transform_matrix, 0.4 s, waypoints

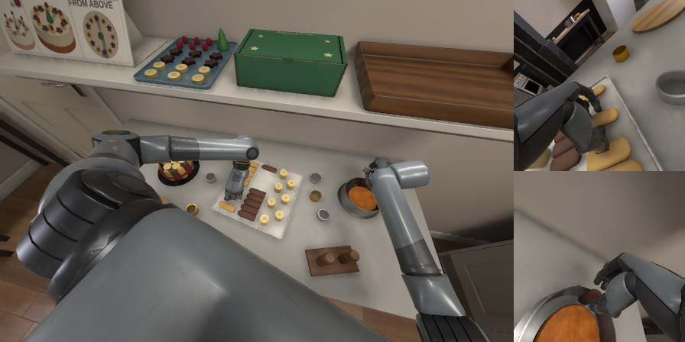R 649 -174 78, 4 0 -100, 100 5 4, 28, tips 17 25 124, 26 69 125, 6 69 124, -13 40 66. L 351 279 7, 2 0 -100, 98 20 1, 14, tips 17 -24 108, 26 -66 109, 6 -44 75, -13 -41 66. Base. Head 30 56. Camera 111 35 659, 49 28 -83, 50 -87 0
right matrix: -0.050 0.998 0.045 0.649 0.999 0.050 -0.001 -0.174 -0.003 0.045 -0.999 0.078; gripper: 0.028; thumb: 0.017 0.025 0.124; index: 0.026 0.069 0.125; middle: 0.006 0.069 0.124; ring: -0.013 0.040 0.066
left matrix: -0.204 0.979 0.015 0.351 0.979 0.204 -0.001 0.279 -0.004 0.015 -1.000 0.007; gripper: 0.014; thumb: 0.017 -0.024 0.108; index: 0.026 -0.066 0.109; middle: 0.006 -0.044 0.075; ring: -0.013 -0.041 0.066
base: 0.000 0.000 0.000
head: 0.525 0.976

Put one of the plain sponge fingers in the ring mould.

right matrix: -0.122 0.982 0.145 0.631 0.978 0.144 -0.150 -0.143 -0.168 0.123 -0.978 0.118; ring: -0.013 0.040 0.067
left matrix: -0.205 0.979 -0.004 0.349 0.979 0.205 -0.004 0.279 -0.003 -0.005 -1.000 0.002; gripper: 0.010; thumb: 0.018 -0.026 0.107; index: 0.025 -0.062 0.108; middle: 0.006 -0.044 0.074
